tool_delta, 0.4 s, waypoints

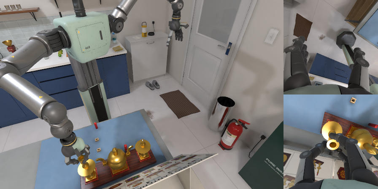R -318 674 355, 0 100 0, 72 0 70, 26, tips 0 -17 144, 23 5 146, 0 27 147, -23 5 146. L 227 388 1105, 0 100 0, -68 0 -74, 126, tips 0 76 145, 23 -74 147, 0 -74 147, -23 -74 147. Base. Camera 906, -2 63 78, 100 3 0

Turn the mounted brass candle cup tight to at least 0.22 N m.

R503502499500500600485t500510497i500497498m500491498r500497498 L500500500 B500500500
